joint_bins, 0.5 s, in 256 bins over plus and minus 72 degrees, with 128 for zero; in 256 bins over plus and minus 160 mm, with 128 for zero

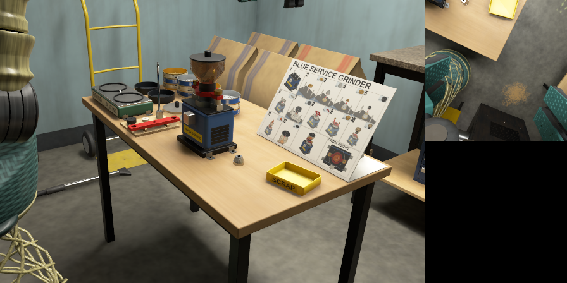R joints 166 -11 -43 101 18 -77 -45, 561 -475 513, 0 0 -100, 0 -100 0, 112. Torso joints 555. Base. Camera -153 -1059 611, 63 66 -41, 73 -68 2

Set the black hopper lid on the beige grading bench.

125 133 144 127 120 131 147 255 128 128 128 128
